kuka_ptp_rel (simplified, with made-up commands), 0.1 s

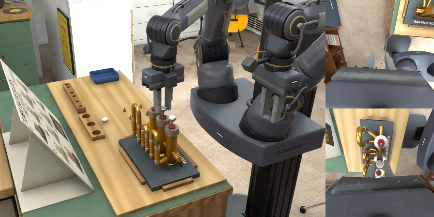R joints -70 54 -46 73 20 77 109, 422 115 1050, 0 0 -100, -99 -15 0, 23. L joints -27 -20 -31 106 -30 91 -3, 267 377 1124, -1 0 -100, 0 -100 0, 29. Torso joints 512. Base. Camera 856 996 1583, -39 -79 -48, -90 44 1

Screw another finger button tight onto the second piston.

R: GRIP(37.6)
L: PTP_REL {A1 0.00, A2 0.01, A3 -0.05, A4 -0.02, A5 0.00, A6 -0.02, A7 -0.05}
